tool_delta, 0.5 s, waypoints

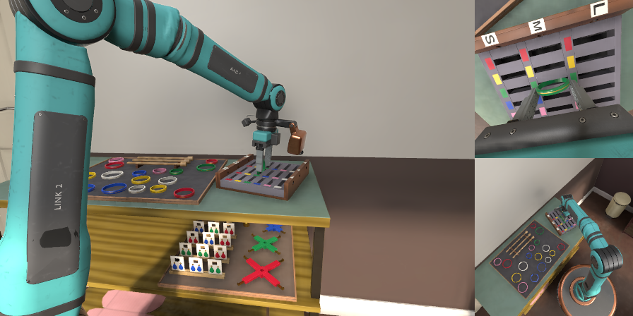R 81 258 838, -7 100 4, 46 0 89, 61. Camera 314, -1 27 96, 100 3 0

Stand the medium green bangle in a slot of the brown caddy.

R499500506500490500498
